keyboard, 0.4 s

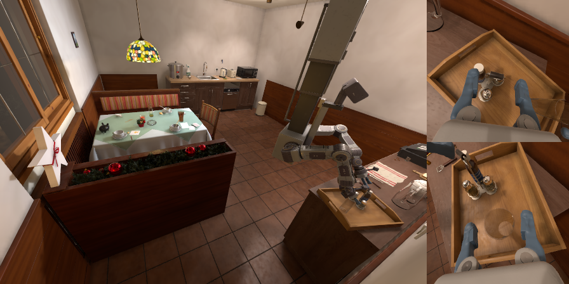R 1024 829 721, 73 68 8, 10 0 -99, 72. L 1188 792 817, 46 65 -60, -79 0 -61, 60. Base. Camera 1028, 5 54 84, 100 -9 0

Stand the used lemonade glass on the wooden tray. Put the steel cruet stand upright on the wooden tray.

R> a18 r33 s2 L> a10 r33 w14
